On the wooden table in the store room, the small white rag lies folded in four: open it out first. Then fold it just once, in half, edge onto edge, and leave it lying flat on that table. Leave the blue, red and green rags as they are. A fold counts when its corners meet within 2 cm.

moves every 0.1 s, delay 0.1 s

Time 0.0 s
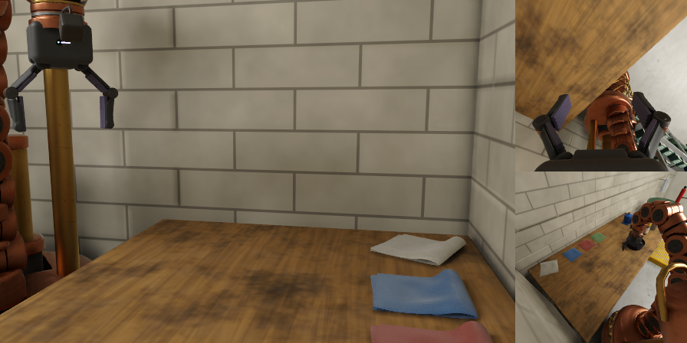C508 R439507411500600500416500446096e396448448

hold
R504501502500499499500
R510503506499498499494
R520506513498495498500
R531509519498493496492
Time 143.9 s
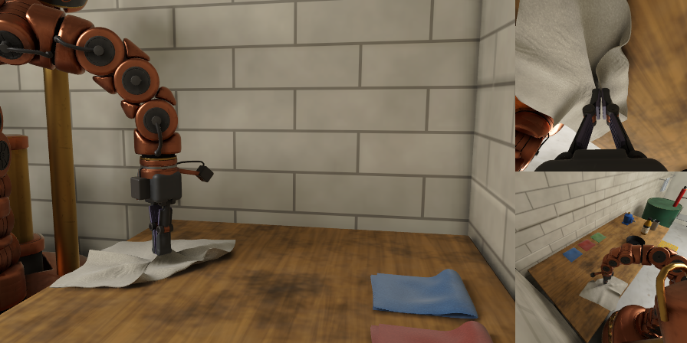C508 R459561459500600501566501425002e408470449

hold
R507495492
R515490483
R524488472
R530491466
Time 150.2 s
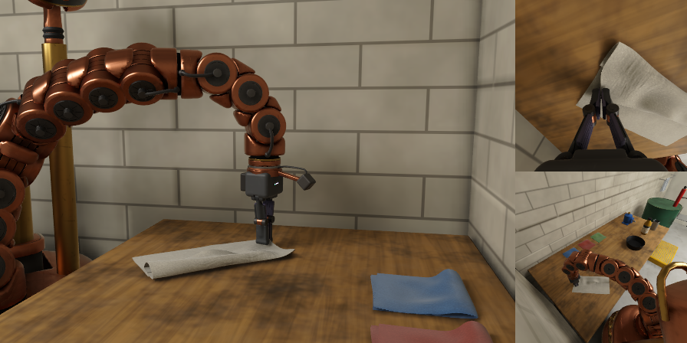C508 R505565488499600500452500412002e450485478

hold
hold
R500494496500497500500
R501487491500493500500
R503476483500488500500
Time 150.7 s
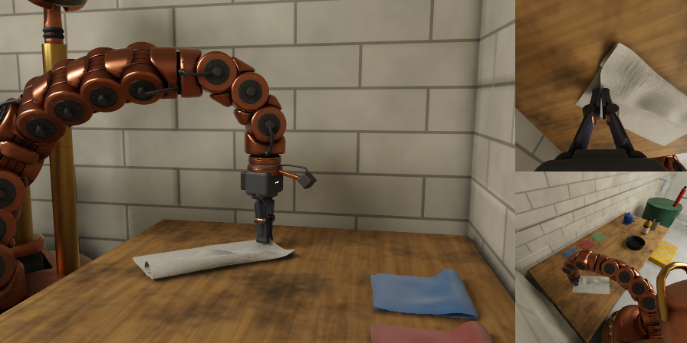C508 R505563486500600500456500410002e449484477

R505468478500483500500
R505465474500480500500
R504469471500480500500e502494499
R503480466500481500500
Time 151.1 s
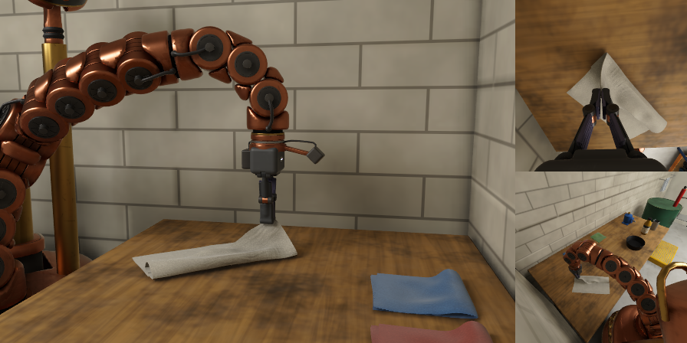C508 R507549476500600501481501402002e449480476

R502494461499482500500
R500504456499482500500
R499509454500483500500
R499511453500484500500
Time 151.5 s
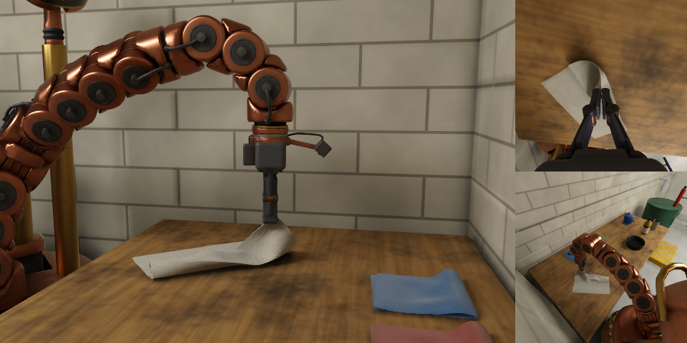C508 R507549458500600501507501400002e450481467

R499512454499484500500
R499511454499484499500
R497511454500484499500e503512478
R492512456500488500500e499510476
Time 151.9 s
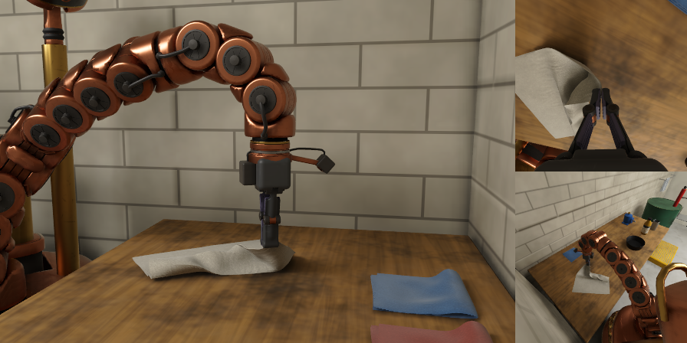C508 R507554439500600501530501404002e452486457

R487514459499492500500e492506473
R481516460e485504470
R478515462
R479513461
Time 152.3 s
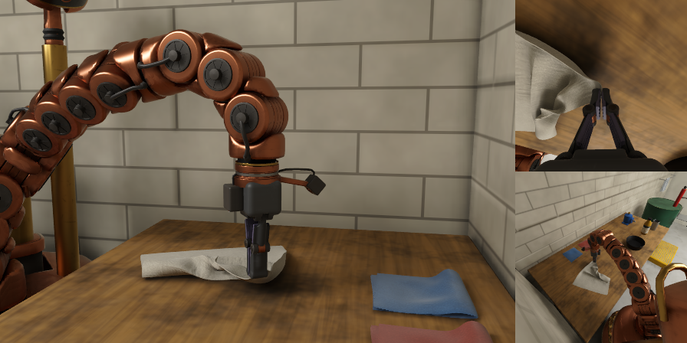C508 R499560422500600500536500407002e447488445

R483512459
R490509457
R497506455
R501503456
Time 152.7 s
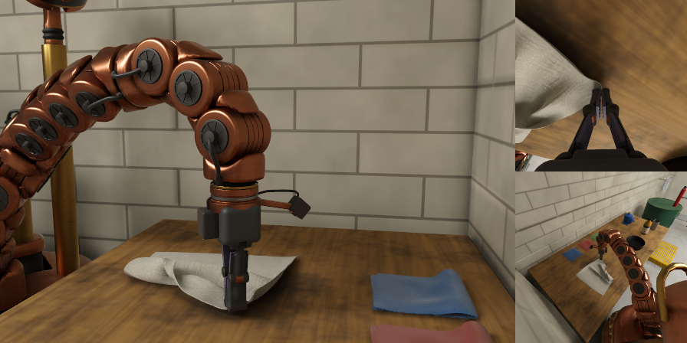C508 R495564404500600501536501407002e447493437

R501504459
R501503466
R501502474e508509483
R500501486e502501487
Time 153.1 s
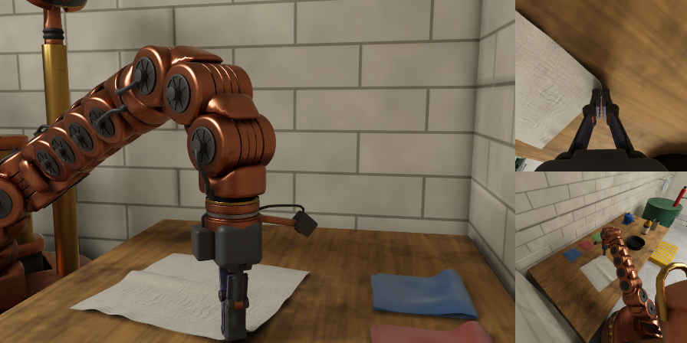C508 R495565389499600500536500407002e454500430

R500500494e499498493
Re499499499
hold
hold
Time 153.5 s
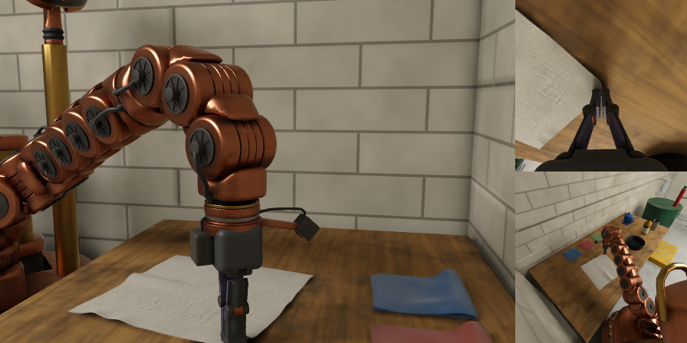C508 R495565388500600500536500407002e454500428

hold
R498492502e495490498
R497483504e491480496
R495467509e485467497
R494455512e483462500
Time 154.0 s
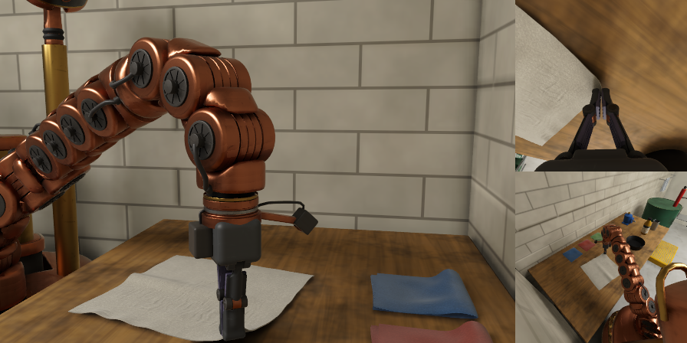C508 R494561389500600500536500407002e450492428

R490450516501503500500e483463504
R490452520501508500500e485468510
R488455527501516500500e484471517
R487461534501524500500
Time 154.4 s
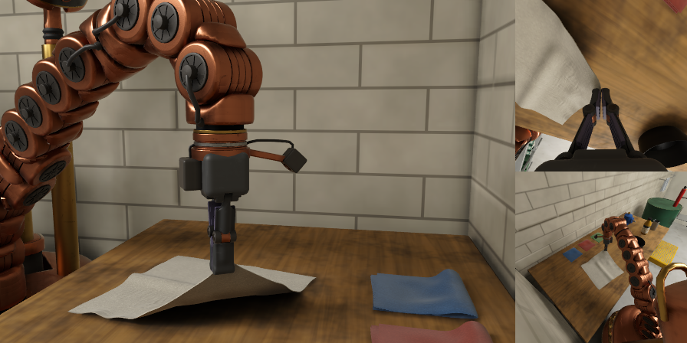C508 R490539398500600499525499403002e443477432

R486465539501532500500
R488472542501537501500
R494483542501541501500
R499495541501543500500
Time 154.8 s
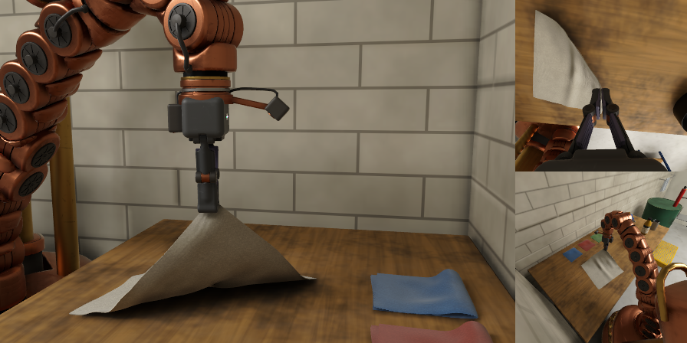C508 R485527412500600499482499402002e434466442

R502502540501544500500
R503501540501544500500
R504504540501545500500
R508507540500545500500e502495525
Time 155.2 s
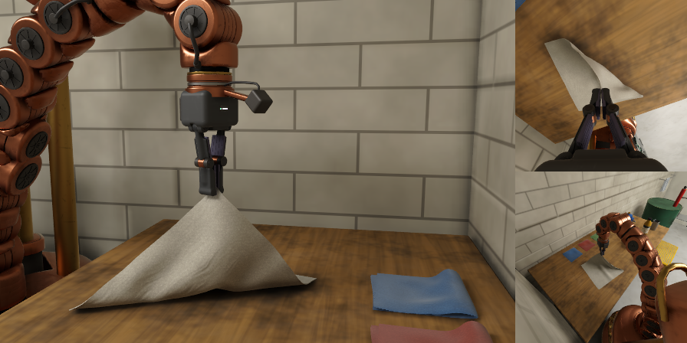C508 R486528429499600500427499432002e432463451

R512512539501546500500
R522519531501534500500
R534524519501513499500
R542531510501498499500
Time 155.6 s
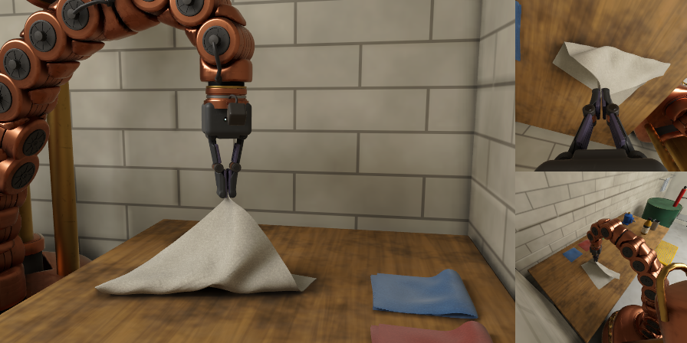C508 R493534444499600500402499479002e440466459

R544534506500493499500
R544533506500492499500
R544532505500491498500
R536528504500492498500
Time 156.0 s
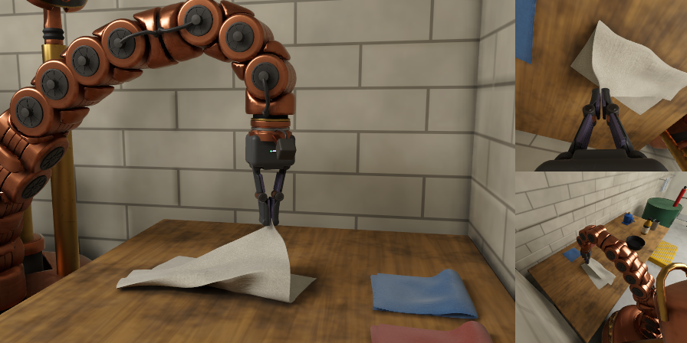C508 R511548447498600500405498470002e458480460

R526519503500494498500
R515511502
hold
hold
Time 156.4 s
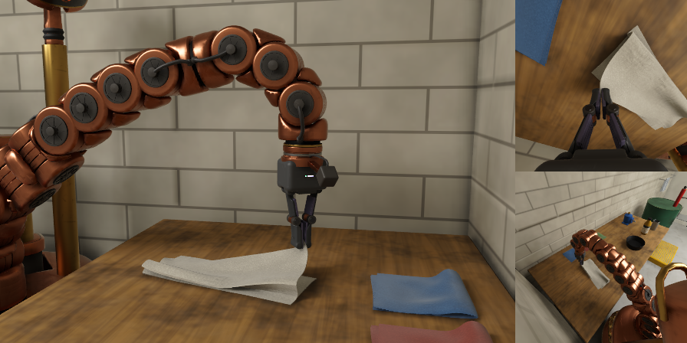C508 R521555448500600500407500464002e464486460

R500500499
hold
hold
hold
R494495499500499500500
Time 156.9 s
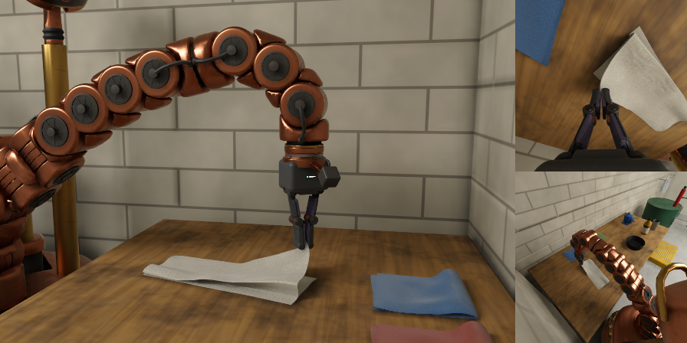C508 R521555448500600500407500464002e464486460

R486490498
R474481496500498500500
R465474494500496501500
R460470493500496501500
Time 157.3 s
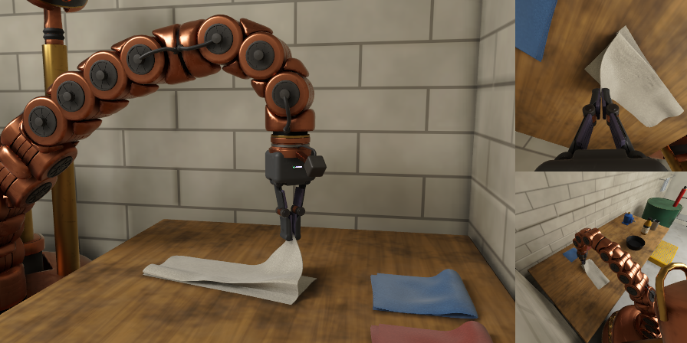C508 R511548446501600500408501461002e454477459

R459469493500496501500
R459470492500495501500
R461472489500491501500
R470478479500480501500
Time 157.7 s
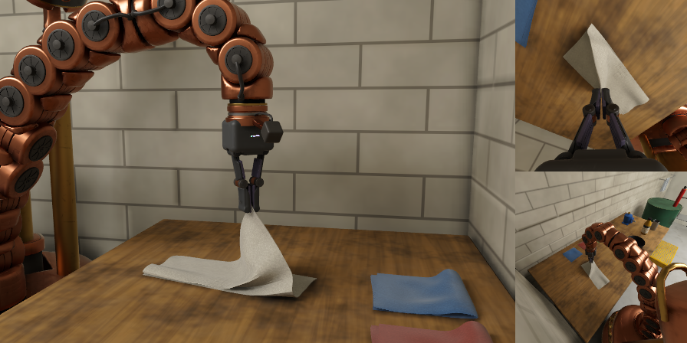C508 R495536443501600500412501453002e438465458

R479485467500469501500
R487493458500460502500
R492495454500456501500
R495498453500454500500
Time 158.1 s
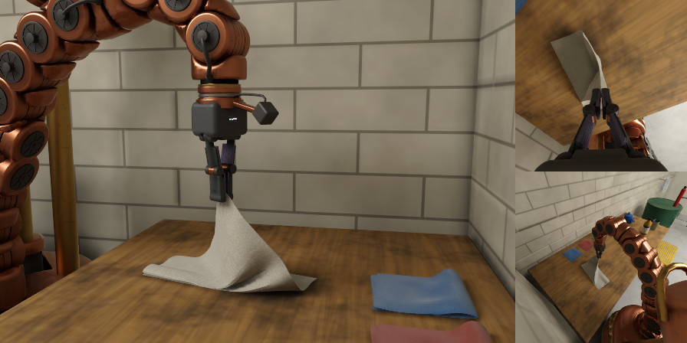C508 R488531427500600501448501415002e434465449

R494499453499454500500
R496503455499458500500
R498511457499463500500
R502524461499472500500
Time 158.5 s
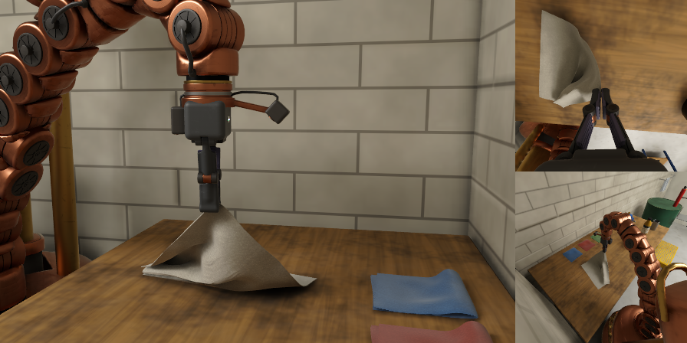C508 R486533408500600501506501400002e437470437

R505534467499482500500
R508540470500488500500
R508542471500490499500
R507543471500492499500
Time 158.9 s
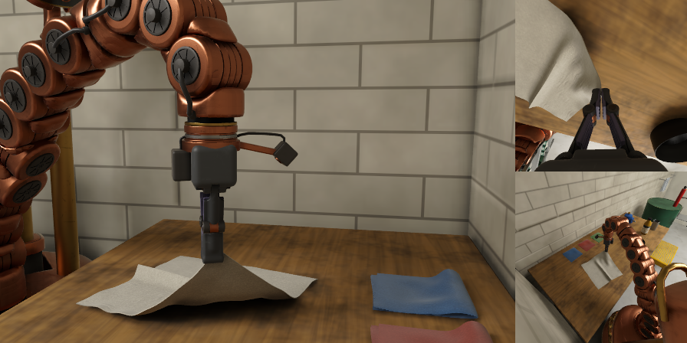C508 R489548394499600501527501404002e442480427

R506541471499494499500
R502536468
R496529465
R493518468
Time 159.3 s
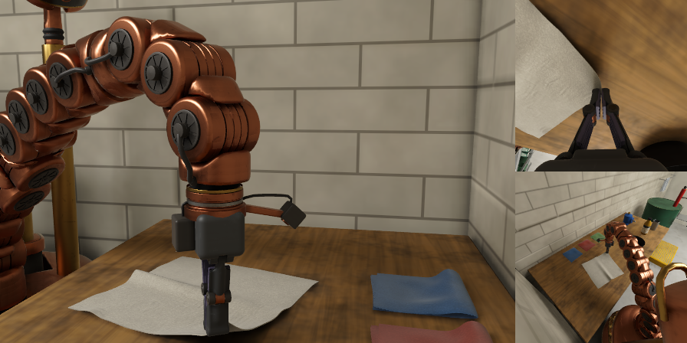C508 R490563381499600501533501405002e446491418

R493510475
R496503486499499500500
R498500494
hold
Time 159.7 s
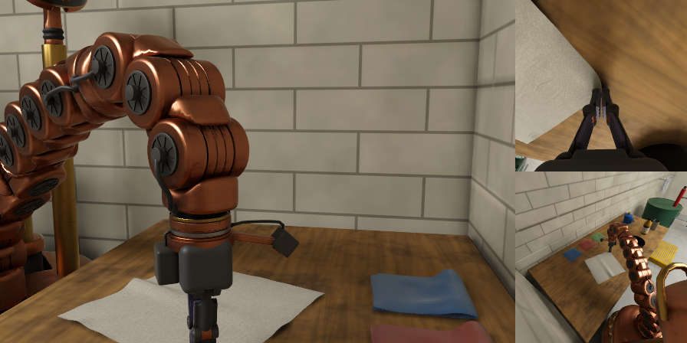C508 R488565374500600500533500406002e446494414

hold
R500493502
R500484505500500499500e497493507
R501470511498500497500e492481514
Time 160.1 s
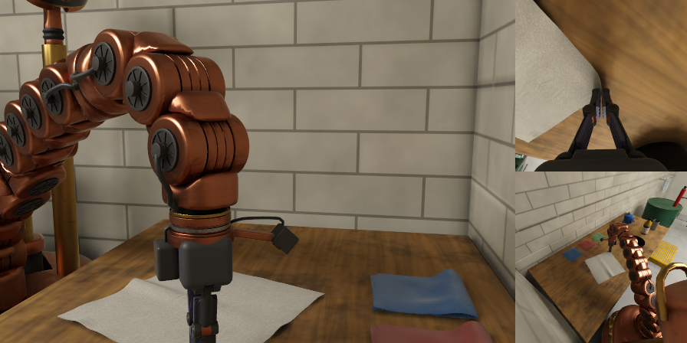C508 R488562375500600500533500406002e445492415

R502460517496500496500
R501455520496497496500
R499455522497493497500
R494459528498484499500
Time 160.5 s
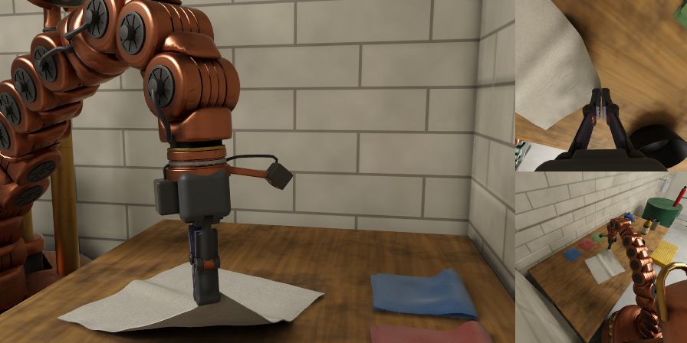C508 R488545383506600494537492408002e439479423

R490464534499475501500
R487469537499469502500
R486472538499466502500
R480478539499460503500
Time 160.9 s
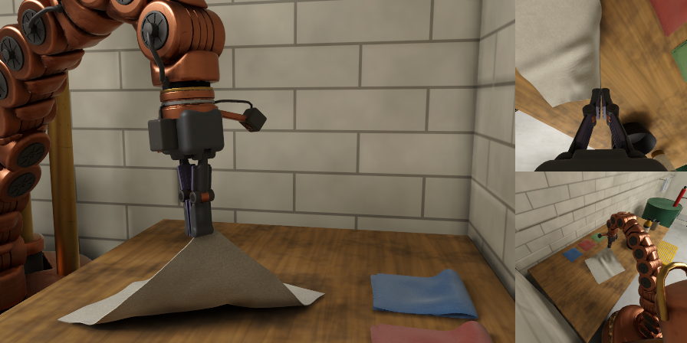C508 R483531398508600494571490430002e430467434

R476488538499455503500
R474494539499451504500
R473497540500449505500
R473500540501449506500
